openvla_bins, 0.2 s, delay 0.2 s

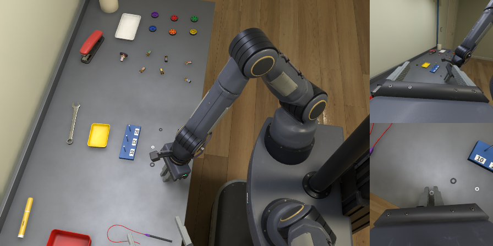R -64 174 1208, -36 58 73, -41 -80 44, 11. L -72 256 882, -37 -78 51, 92 -25 30, 110. Camera 1152, 3 -50 -87

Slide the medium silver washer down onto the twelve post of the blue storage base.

115 106 114 128 127 128 19 128 128 128 128 128 128 255
